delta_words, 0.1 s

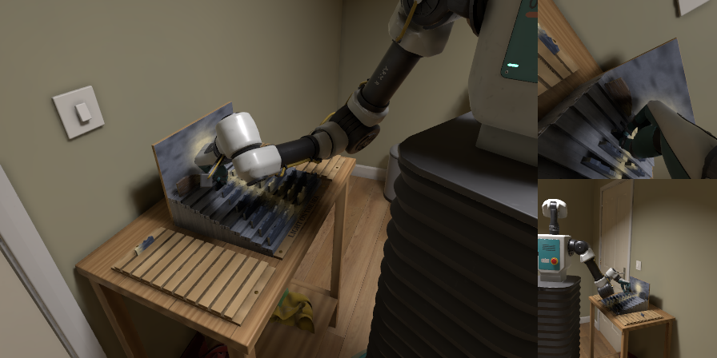R -144 413 692, 13 90 42, -86 -11 50, 0, tips 15 39 125, 16 54 126, 7 44 65, -10 42 57, -22 41 53. Base. Camera 1354, -3 52 86, 100 6 0

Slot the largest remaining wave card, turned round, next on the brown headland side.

R right 1 down 2 away 3 tipnear 5 tipleft 2t502510497i501490497m500500500r500500500l501499501 B500500500
